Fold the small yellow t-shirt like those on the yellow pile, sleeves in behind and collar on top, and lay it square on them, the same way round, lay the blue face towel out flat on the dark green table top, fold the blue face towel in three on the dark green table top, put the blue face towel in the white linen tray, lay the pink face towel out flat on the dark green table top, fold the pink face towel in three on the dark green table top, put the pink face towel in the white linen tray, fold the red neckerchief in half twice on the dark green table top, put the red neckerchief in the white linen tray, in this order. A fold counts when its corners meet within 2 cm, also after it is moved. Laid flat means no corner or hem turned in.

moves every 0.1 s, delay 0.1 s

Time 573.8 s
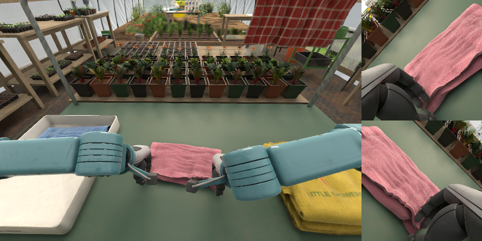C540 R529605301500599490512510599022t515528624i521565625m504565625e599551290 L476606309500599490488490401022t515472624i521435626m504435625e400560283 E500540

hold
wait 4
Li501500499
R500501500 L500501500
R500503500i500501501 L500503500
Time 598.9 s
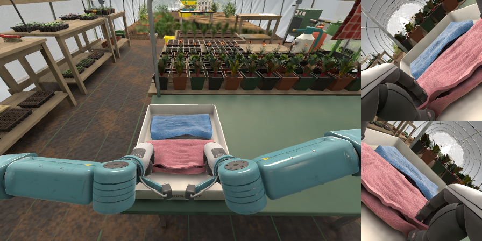C540 R525606317499598520499480598012t516533624i521560625m504561625e597552290 L479606317500598520501520402012t515467624i521440625m505440625e406567284 E500540

R500497497486500500500i500502500m500502500 L500497497486500500500t500503500i500498500m499498500
R500497497486500500500m500499500e502490500 L500497497487500500500t500500501
R500497497487500500500i500497501 L500497497487500499500
R500498495488500500500 L500498496488500499500e501493503
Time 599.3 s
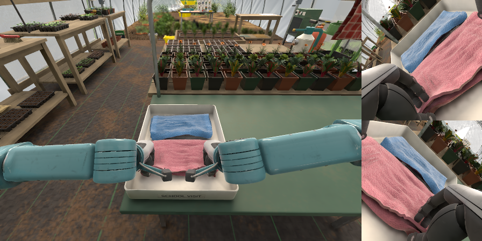C540 R525605315500600500499500600020t515530625i521565625m504564625e599549290 L479605315500600500501500400020t515470624i521436625m504436625e406565285 E500540

R500499494490500500500t500501500i500499500 L500498494490500500500i500501501
R500498494492500500500 L500498493493500500500
R500499493 L500499493496500500500
R500500492 L500500493
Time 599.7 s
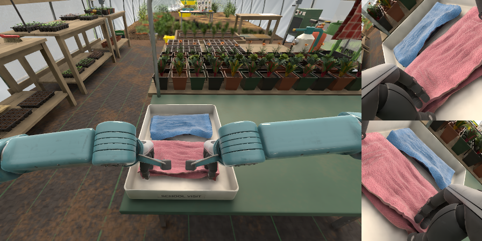C540 R525604312500599487499513599018t515530625i521563625m504564625e599547290 L479604312500599487501487401018t515470625i521437626m504436625e406562286 E500540

R500500492 L500500492
R501499493 L500500493
R500497495 L500497495
R500493497 L500493496
